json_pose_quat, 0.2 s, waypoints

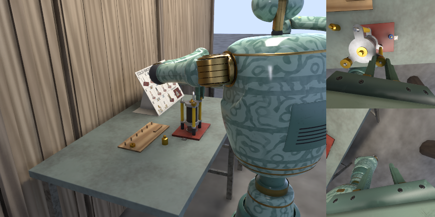R 421 -327 333, -1 0 -100, 17 -99 0, 48. L 489 95 187, 0 1 -100, 51 -86 0, 25. Base. Camera -775 661 654, 90 -26 -36, -29 -96 -4
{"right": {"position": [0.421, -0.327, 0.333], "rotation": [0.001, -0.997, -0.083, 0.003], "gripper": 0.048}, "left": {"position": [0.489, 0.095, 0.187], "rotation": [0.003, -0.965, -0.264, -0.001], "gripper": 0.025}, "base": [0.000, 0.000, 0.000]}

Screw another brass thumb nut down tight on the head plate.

{"left": {"position": [0.489, 0.094, 0.188], "rotation": [0.003, -0.999, -0.035, -0.001], "gripper": 0.000}}
